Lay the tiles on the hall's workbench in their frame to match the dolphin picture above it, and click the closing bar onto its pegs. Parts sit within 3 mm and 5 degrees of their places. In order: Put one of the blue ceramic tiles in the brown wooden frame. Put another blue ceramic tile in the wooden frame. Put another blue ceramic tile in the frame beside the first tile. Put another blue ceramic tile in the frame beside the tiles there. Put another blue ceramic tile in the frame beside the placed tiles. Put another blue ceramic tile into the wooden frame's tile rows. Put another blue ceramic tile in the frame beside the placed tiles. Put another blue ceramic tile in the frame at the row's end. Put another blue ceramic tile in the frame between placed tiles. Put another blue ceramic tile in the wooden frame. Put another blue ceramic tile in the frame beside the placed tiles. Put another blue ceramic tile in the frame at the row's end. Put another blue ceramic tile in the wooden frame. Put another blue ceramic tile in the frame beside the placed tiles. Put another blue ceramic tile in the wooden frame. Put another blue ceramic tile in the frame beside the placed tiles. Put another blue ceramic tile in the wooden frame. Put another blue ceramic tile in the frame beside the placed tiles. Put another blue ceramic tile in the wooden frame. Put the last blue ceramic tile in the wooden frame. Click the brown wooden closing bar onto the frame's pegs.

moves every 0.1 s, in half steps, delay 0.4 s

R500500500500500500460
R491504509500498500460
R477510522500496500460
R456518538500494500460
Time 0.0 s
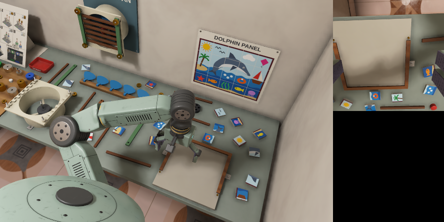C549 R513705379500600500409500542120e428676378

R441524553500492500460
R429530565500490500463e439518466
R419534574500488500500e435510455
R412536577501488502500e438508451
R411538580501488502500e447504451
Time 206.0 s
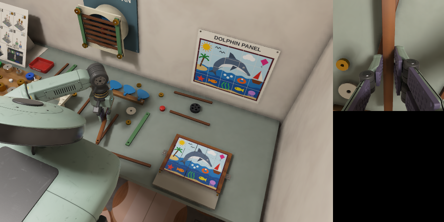C549 R441740444499600501400499508015e361686404

R617500438499456498500e610502582
R614500433499456498500e619502573
R615500424499456498500e630510568
R610500419501456497500e636508557
R607500416501456497500e640502542
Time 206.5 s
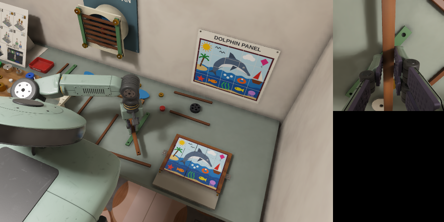C549 R472740430499600500405499470015e382684427

R599500409499456498500e643506530
R591502406499456498500e638502514
R588500399499456498500e642506504
R581500393499458498500e642510493
R567504397499462498500e629512483
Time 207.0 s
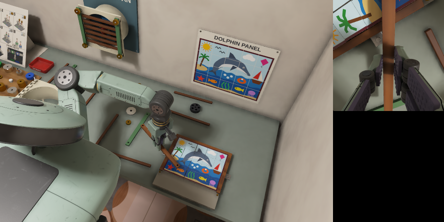C549 R500740410499600501423500436015e417684442

R555508407499468498500e605500474
R537518432499478498500
R519528465499488498500
R506528489
R498516501
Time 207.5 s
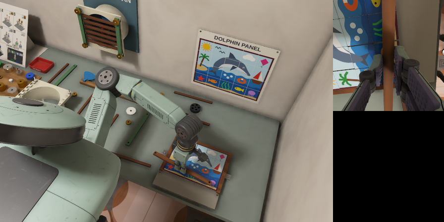C549 R522740384499600500452500412015e453685442

hold
hold
hold
R501502502
R501506502
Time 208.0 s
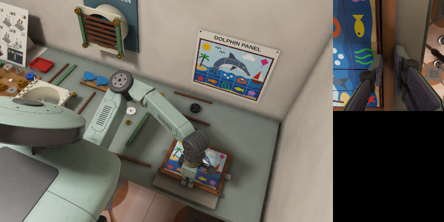C549 R527745375500600500461500408015e463685439

R500508500
R500508500
R500506500
R500504500
R499502498
R499502498
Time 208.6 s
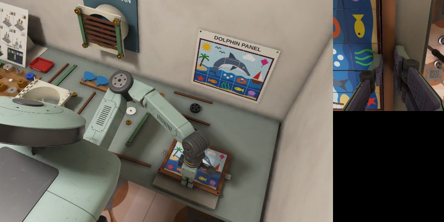C549 R527746375500600500461500408015e463686439

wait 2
R499502498500500500510
R499502498500500500505
R500500500
hold
R501496502
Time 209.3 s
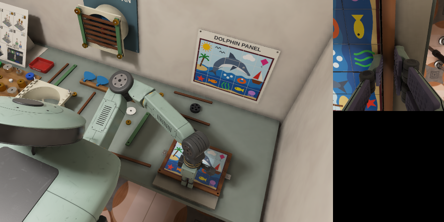C549 R527747375501600500461500408015e463686439

R501490502
R501490502
R500494500
hold
hold
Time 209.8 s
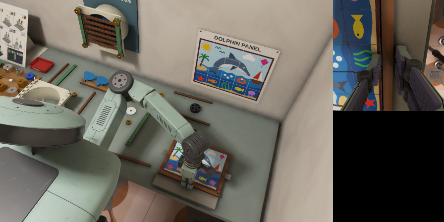C549 R527747375501600500461500408021e463686439

hold
R500500500500500500479
hold
hold
hold
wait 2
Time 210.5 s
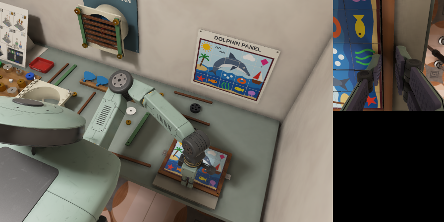C549 R527746375501600500461500408018e463686439

R500504500
R500510500
R500512500
R499508498
R499508498
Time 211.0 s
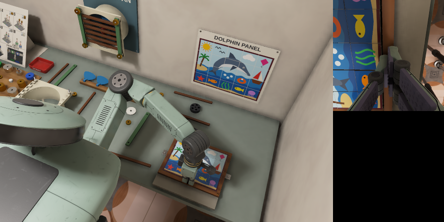C549 R527746375501600500461500408000e463686439

R499512498
R499518498
R499524498
R499524498
R499524498498500501500
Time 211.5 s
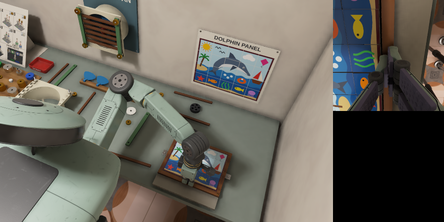C549 R527748375501600500461501408000e463686439

hold
hold
R499502498500500500540
R499478498500500500540
R499460503500500500540
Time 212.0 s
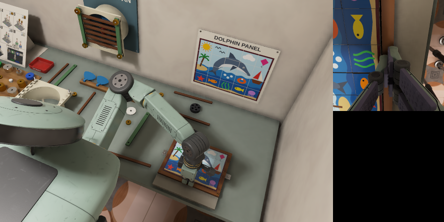C549 R527748375500600500461500408000e463686439

R499450513500500500540
R505454540498500501540
R508460567498500501540
R511462587500500500540
R511462601502500499540
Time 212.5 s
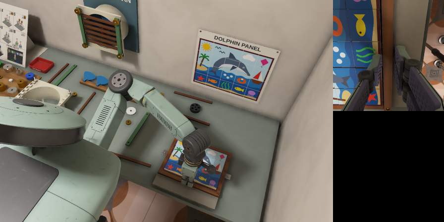C549 R526743375500600500461500408023e463685439

R512460604500500500540
R512460604500500500540
R513462606502500499540
R511464601502500499539
R510466594
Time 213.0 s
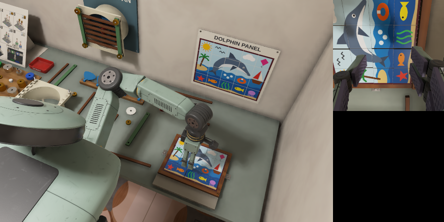C549 R529732395500600500461500408068e453684442

R510470579
R509478558
R504486538
R502494519
hold
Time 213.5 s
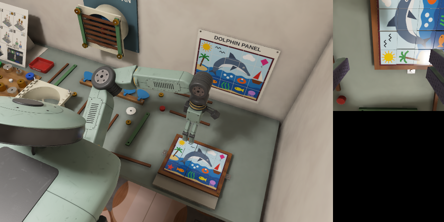C549 R532722421500600499461499408112e447685443

hold
hold
hold
hold
hold
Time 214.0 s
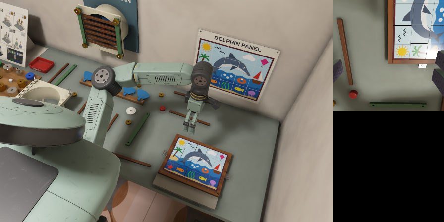C549 R532720428500600500461500408120e447684443

hold
hold
hold
hold
hold
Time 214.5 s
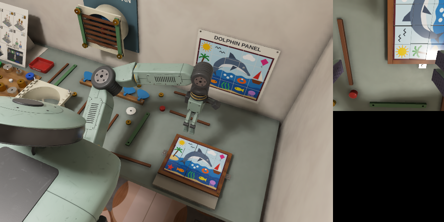C549 R532720428500600500461500408120e447684443

hold
hold
hold
hold
hold
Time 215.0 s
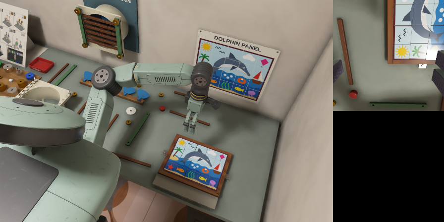C549 R532720428500600500461500408120e447684443

done
